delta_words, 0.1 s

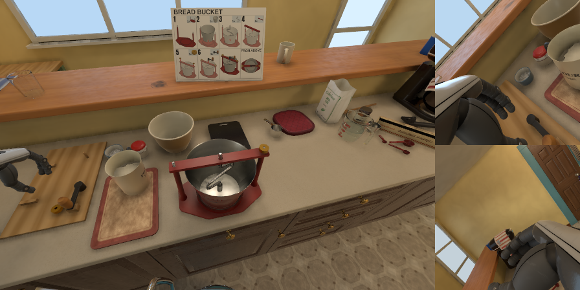R 484 60 355, 8 14 99, 100 0 -8, 40, tips 15 19 124, 21 74 125, 4 74 125. L -495 409 265, 1 100 -1, 6 -1 -100, 42, tips 15 -18 125, 24 -75 126, 6 -75 125. Base. Head 5 46. Camera 591, 0 72 70, 100 0 0

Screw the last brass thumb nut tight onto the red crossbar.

R right 2 down 1 tipaway 0t500501500i500500500m500500500 L right 2 up 1 tipaway 0 open 1t500500500i500500500m500500500 B490537500
